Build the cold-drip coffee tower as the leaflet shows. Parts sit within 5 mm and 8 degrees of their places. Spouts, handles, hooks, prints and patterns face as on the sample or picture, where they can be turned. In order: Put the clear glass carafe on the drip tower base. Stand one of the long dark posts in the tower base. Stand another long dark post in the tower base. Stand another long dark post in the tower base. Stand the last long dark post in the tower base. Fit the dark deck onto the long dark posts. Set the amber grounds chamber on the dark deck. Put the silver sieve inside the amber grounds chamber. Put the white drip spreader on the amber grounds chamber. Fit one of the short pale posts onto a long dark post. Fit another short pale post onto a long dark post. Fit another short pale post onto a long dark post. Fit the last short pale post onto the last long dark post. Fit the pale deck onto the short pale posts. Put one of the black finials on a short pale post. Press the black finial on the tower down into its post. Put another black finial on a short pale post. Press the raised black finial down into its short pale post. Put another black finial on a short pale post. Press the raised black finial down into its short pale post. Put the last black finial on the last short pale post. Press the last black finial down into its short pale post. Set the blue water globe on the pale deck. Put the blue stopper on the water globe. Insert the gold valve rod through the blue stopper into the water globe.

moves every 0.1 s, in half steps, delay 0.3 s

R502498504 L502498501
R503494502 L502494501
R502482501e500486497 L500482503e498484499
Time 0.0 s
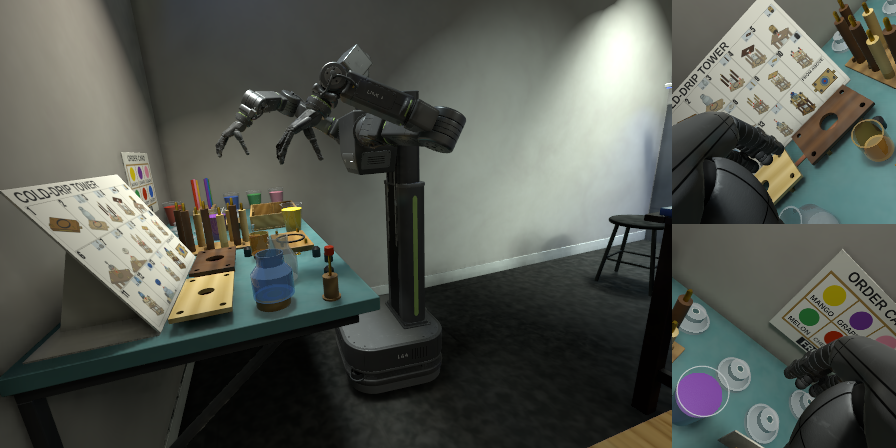C514 R404500540500600500402500481081t513490603i518589604m503590605r489590602l476588586e449449618 L476507448500600500598500519081t513510603i518411604m503410605r489410602l476412586e566497449

R502466501e500468497 L502466504e500466500
R500448503e500452497 L502448504e498450499
R502436504e501444498 L503434502e497444498
R502434504e501444498 L503434502e494442498
R503440502e500446497 L502438501e497444498
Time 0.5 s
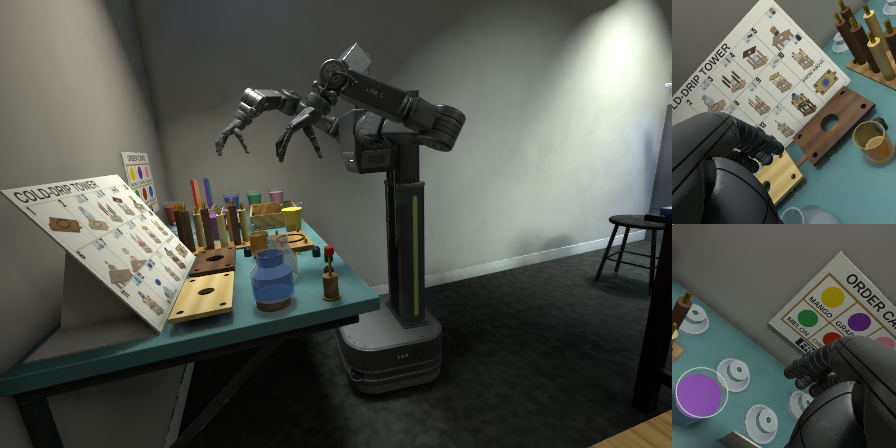C514 R404498539500600500402500481081t513490603i518589604m503590605r489590602l476588586e449447617 L476505447500600500598500519081t513510603i518411604m503410605r489410602l476412586e566495449

R502442501e500446497 L500442503e498444499
R502442501e500446497 L500442503e498442499
R500444503e500446497 L502444504e500444500
R502446504e498446499 L502444504e500446500
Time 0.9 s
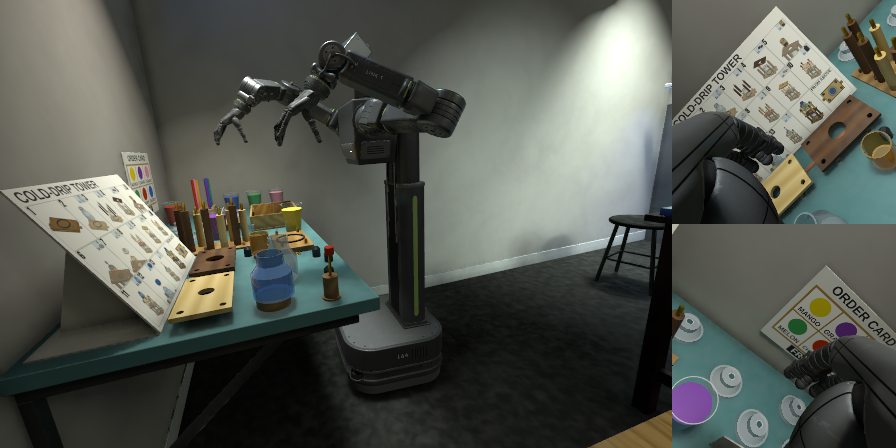C514 R404488540500600500402500481081t513490603i518589604m503590605r489590602l476588586e449438618 L477495448500600500598500519081t513510603i518411604m503410605r489410602l476412586e566486449

R502446504e498446499 L503444502e500444500
R502452504e497448498 L502450501e502446501
R503464502e497458498 L502464501e503454502
hold
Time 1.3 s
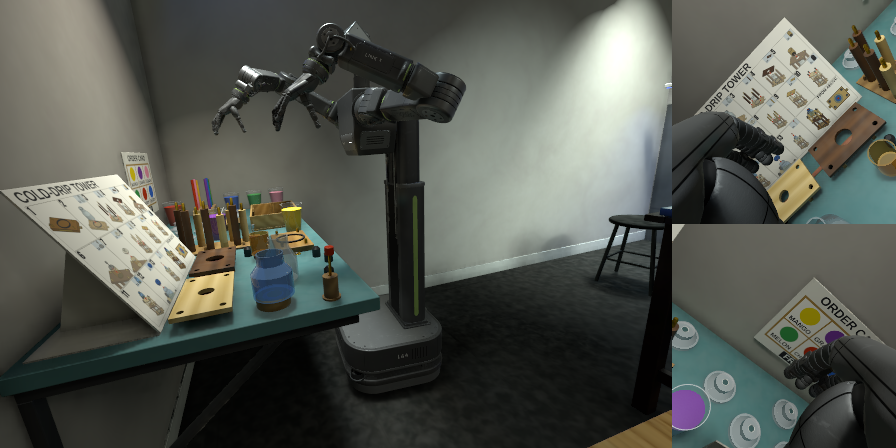C514 R404479540500600500402500481081t513490603i518589604m503590605r489590602l476588586e449429617 L476486448500600500598500519081t513510603i518411604m503410605r489410602l476412586e566477449

hold
R500496503
hold
hold
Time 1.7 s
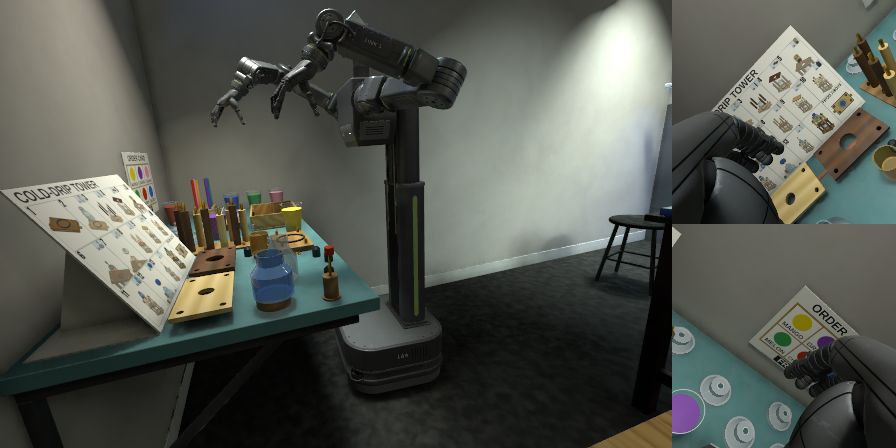C514 R404473540500600500402500481081t513490603i518589604m503590605r489590602l476588586e449422617 L476480447500600500598500519081t513510603i518411604m503410605r489410602l476412586e566470449

hold
hold
B500500504
B500500511
B500499520
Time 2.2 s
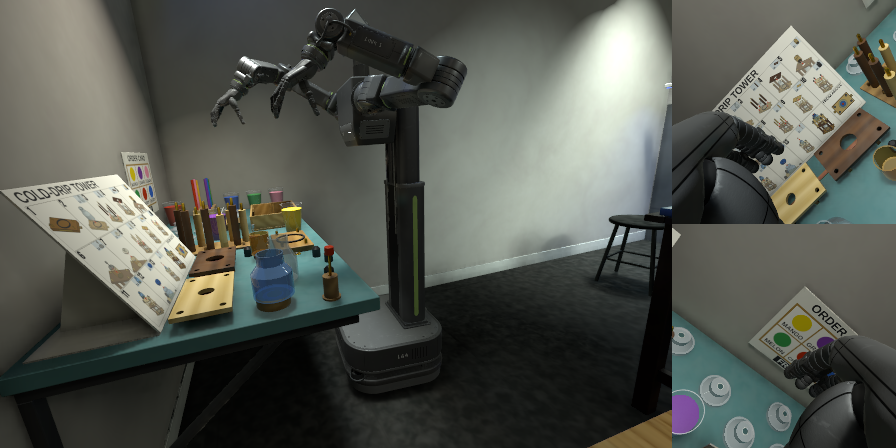C514 R404473540500600500402500481081t513490603i518589604m503590605r489590602l476588586e449421617 L476480447500600500598500519081t513510603i518411604m503410605r489410602l476412586e566469449

B500499529
B500499537
R503498502 B501499545
B501499552
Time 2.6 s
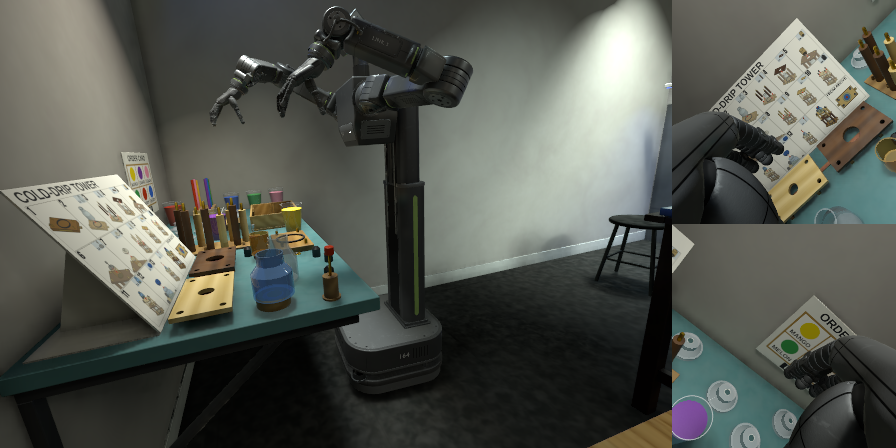C514 R405473534500600500403500477081t513490603i518589604m503590605r489590602l476588586e448421615 L482480445500600500597500523081t513510603i518411604m503410605r489410602l476412586e570469450

B500499559
B500498564
B501498570
B501498574
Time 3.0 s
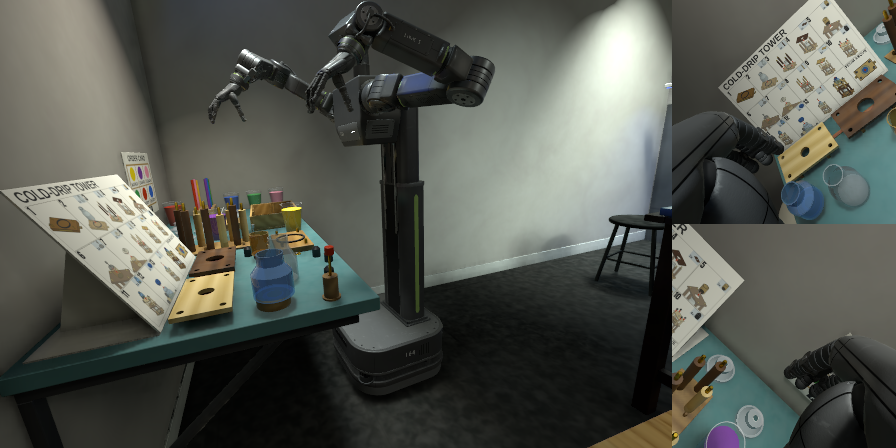C514 R412473515500600500407500463081t513490603i518589604m503590605r489590602l476588586e443421602 L501480438500600500593500537081t513510603i518411604m503410605r489410602l476412586e586469455

B500498577
B500498579
B501498581
B501498582
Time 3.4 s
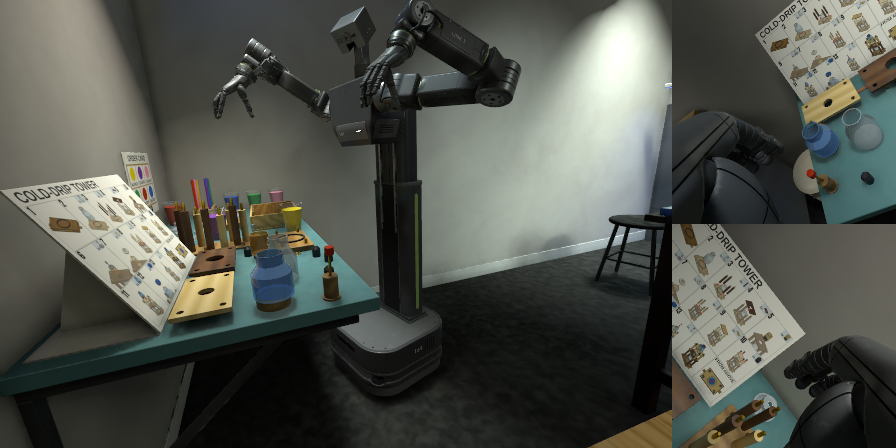C514 R427473489500600500417500444081t513490603i518589604m503590605r489590602l476588586e439421582 L530480433500600500583500556081t513510603i518411604m503410605r489410602l476412586e609469468

B501498582
B500498580
B500498578
B500498575
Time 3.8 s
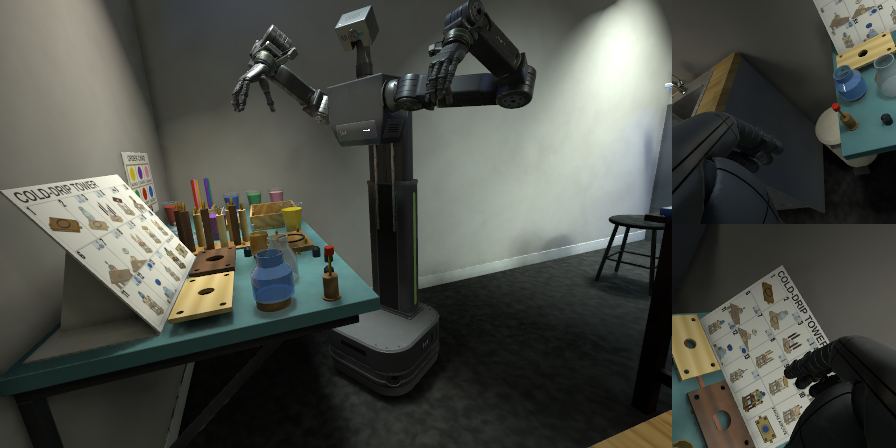C514 R455473462500600501436500423081t513490603i518589604m503590605r489590602l476588586e441421551 L569480436500600500564500577081t513510603i518411604m503410605r489410602l476412586e638469494

B501498571
B501498565
B501498559
B500498553
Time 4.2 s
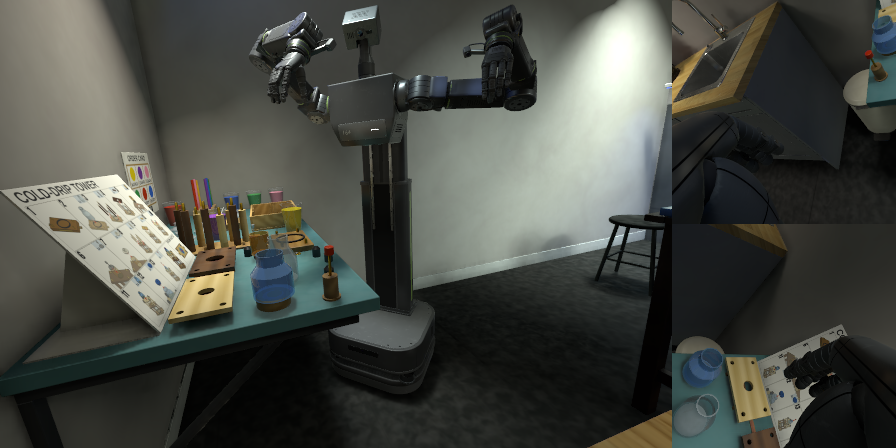C514 R482472446500600500455500411081t513490603i518589604m503590605r489590602l476588586e448421529 L600480447500600500545500589081t513510603i518411604m503410605r489410602l476412586e653469519

B500499546
B500499539
B500499531
B500499522
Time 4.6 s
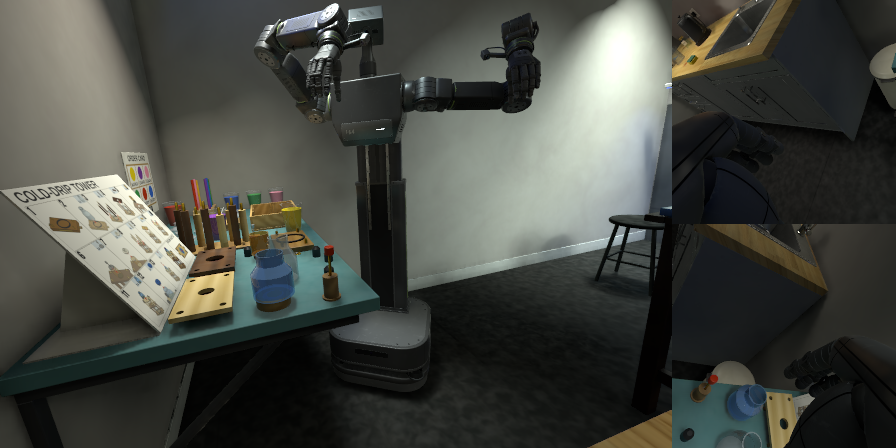C514 R501473439500600501469501405081t513490603i518589604m503590605r489590602l476588586e454421518 L617480457500600500531500595081t513510603i518411604m503410605r489410602l476412586e659469535

B500500513
hold
L498498503
hold
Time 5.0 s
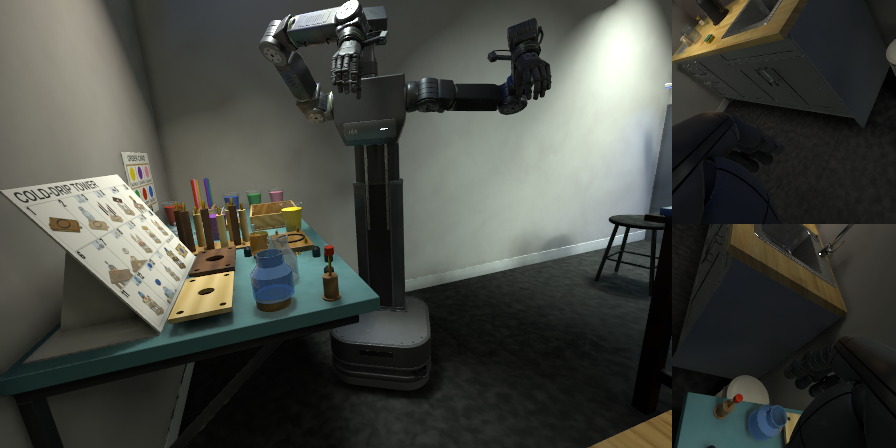C514 R513473437500600500478500403081t513490603i518589604m503590605r489590602l476588586e461421509 L627480465500600500523500597081t513510603i518411604m503410605r489410602l476412586e662469548

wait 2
R502502504502502494500
R511510506506508482500e498506496
R522522507512518464500e496512495
R536530509519530444500e493518492
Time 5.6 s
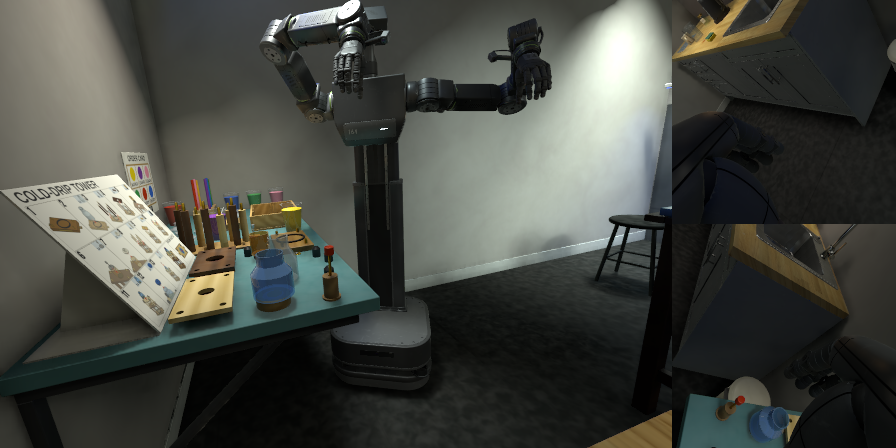C514 R513473436500600500478500403081t513490603i518589604m503590605r489590602l476588586e461421509 L627480465500600500522500597081t513510603i518411604m503410605r489410602l476412586e662469548

R550536510529544422500e488526489
R564532508537560400500e484532488
R572524501548578383500e481538486
R570510487561598368500e479544484
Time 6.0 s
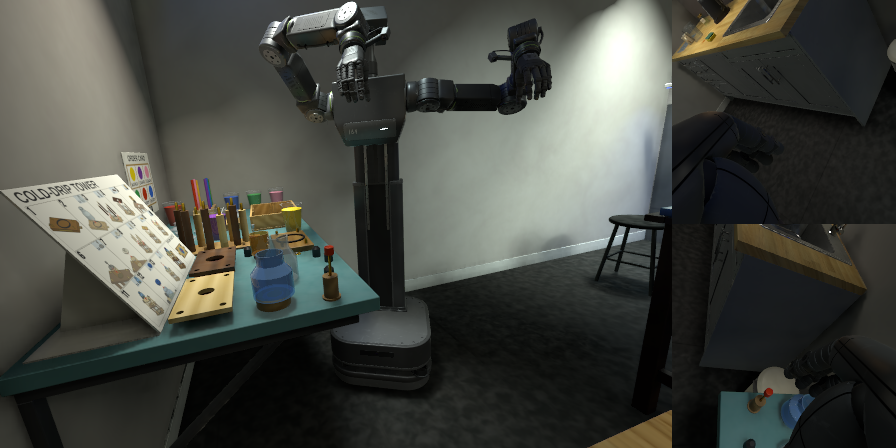C514 R518476437521597507469513406081t513490603i518589604m503590605r489590602l476588586e460423509 L627480465500600500522500597081t513510603i518411604m503410605r489410602l476412586e662469548

R560494467577616358500e475554484
R537482440591632348500e474558485
R503476412604646341500e471564486
R461484388618656336500e471566488
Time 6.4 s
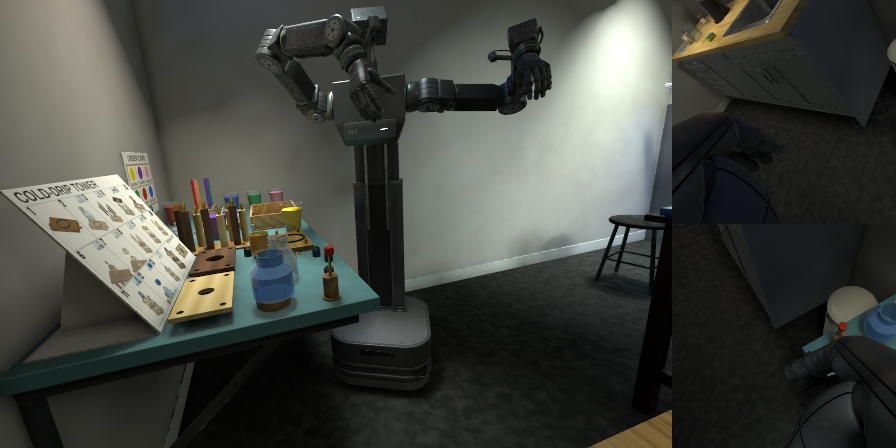C514 R532479437578562506457561434081t513490603i518589604m503590605r489590602l476588586e457428507 L627480465500600500522500597081t513510603i518411604m503410605r489410602l476412586e662469548

R413504372629664332500e470568490
R368538369637666328500e470570493
R330576380638668326500
R306616405635668326500
